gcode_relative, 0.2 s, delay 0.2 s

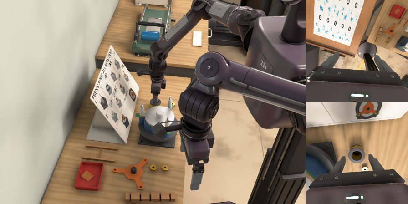R 359 -508 68, 0 0 -100, -25 -97 0, 72. L 415 297 542, 0 0 -100, 0 -100 0, 110. Base. Camera 611 836 1245, -13 -74 -66, -99 14 4

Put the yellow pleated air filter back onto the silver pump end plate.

T1 G91 G1 X-0.3 Y-0.3 Z-14.1
